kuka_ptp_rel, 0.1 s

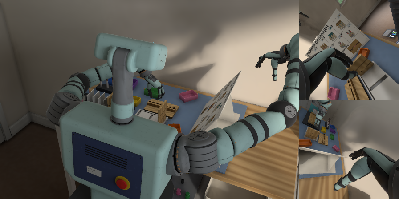R joints 85 61 -30 52 130 -110 -3, 621 -341 1181, 5 7 -100, 64 77 9, 81, tips 13 -10 103, 18 89 104, 3 90 105. L joints 68 44 -44 78 125 -90 -26, 555 115 958, 4 -2 -100, 1 100 -2, 21, tips 13 -22 105, 18 -56 105, 4 -56 105. Torso joints 246. Base. Camera -564 -361 1799, 75 34 -58, 42 -91 2

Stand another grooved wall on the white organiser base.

R: PTP_REL {A1 0.02, A2 -0.03, A3 0.00, A4 -0.11, A5 -0.01, A6 -0.01, A7 -0.07}
L: PTP_REL {A1 -1.32, A2 3.13, A3 1.23, A4 0.26, A5 2.68, A6 -1.79, A7 -1.37}
L: GRIP(21.5)
